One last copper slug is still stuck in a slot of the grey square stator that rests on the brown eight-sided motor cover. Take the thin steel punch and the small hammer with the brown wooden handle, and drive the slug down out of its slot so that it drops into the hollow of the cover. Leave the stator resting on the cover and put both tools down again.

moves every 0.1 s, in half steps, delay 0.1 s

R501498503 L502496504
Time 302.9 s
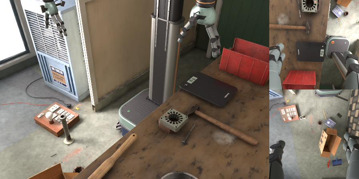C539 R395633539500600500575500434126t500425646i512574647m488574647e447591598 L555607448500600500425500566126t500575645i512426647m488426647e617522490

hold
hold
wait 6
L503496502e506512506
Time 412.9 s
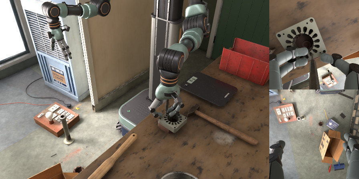C539 R395667541500600500575500434126t500425646i512574647m488574647e446625597 L526665416498600491406495466024t500521630i512480631m488480630e563611491

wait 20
L507566507
hold
hold
hold
hold
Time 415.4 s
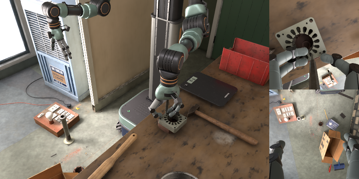C539 R395667541500600500575500434126t500425646i512574647m488574647e446625597 L526665416498600491406495466024t500521630i512480631m488480630e562611490

hold
hold
hold
hold
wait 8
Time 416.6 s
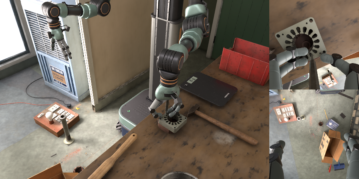C539 R395667541500600500575500434126t500425646i512574647m488574647e446625597 L526665416498600491406495466024t500521630i512480631m488480630e562611490

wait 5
L505556508
L503546507
L502536504
L501526503
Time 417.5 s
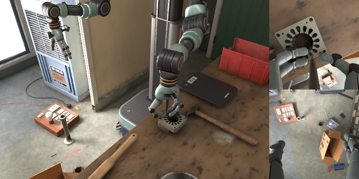C539 R395668540500600500575500434126t500425646i512574647m488574647e446625597 L526665416498600492406495466024t500521630i512480631m488480630e562611491

L501518503
L500512500
L499508497
L498506496
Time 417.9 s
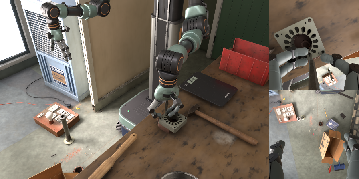C539 R395668539500600500575500434126t500425646i512574647m488574647e446626597 L525665415498600493406496466024t500521630i512480631m488480630e562611490

L499506497
L499506497
hold
L501506503
